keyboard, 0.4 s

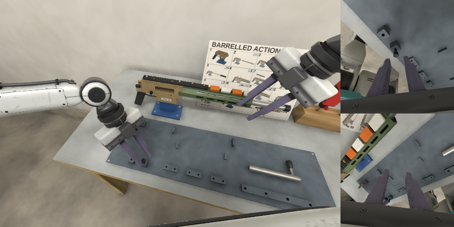R 229 321 276, -35 93 13, 42 28 -87, 38. L -92 466 188, 33 91 -27, 63 0 77, 30. Base. Head -6 51. Camera 1344, 0 78 63, 100 0 0

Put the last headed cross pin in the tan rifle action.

L> f16
